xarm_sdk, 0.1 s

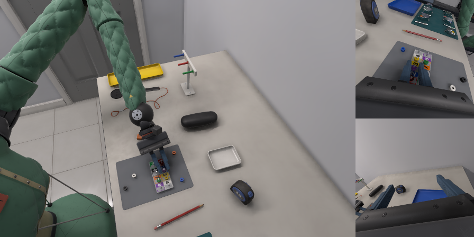R 753 -376 236, 82 56 -15, 54 -83 -11, 110. L 617 44 25, 27 -80 -53, -95 -31 0, 19. Camera 632 -258 710, 8 60 -80, 99 -14 -1
right.set_servo_cartesian([753.3, -376.2, 235.5, -144.7, -79.2, -1.5])
right.set_gripper_position(850)
left.set_servo_cartesian([617.2, 44.2, 25.1, 180.0, -57.8, -71.7])
left.set_gripper_position(145)

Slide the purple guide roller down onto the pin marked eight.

right.set_servo_cartesian([753.3, -376.2, 235.4, -144.9, -79.3, -1.4])
left.set_servo_cartesian([616.7, 43.5, 24.8, 180.1, -57.8, -71.8])
left.set_gripper_position(0)
